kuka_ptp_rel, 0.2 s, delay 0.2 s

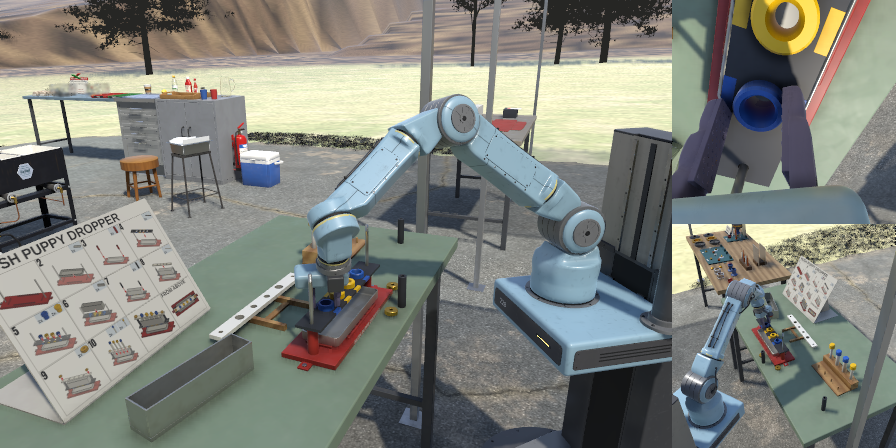R joints 0 47 21 82 -54 75 -73, 635 72 94, -4 -26 -96, -100 9 1, 38. Torso joints 514. Camera 799 1012 596, -17 -93 -33, -98 19 -2

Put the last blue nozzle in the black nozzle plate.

PTP_REL {A1 0.02, A2 -0.74, A3 0.08, A4 0.31, A5 0.13, A6 0.49, A7 -0.30}
GRIP(44.0)
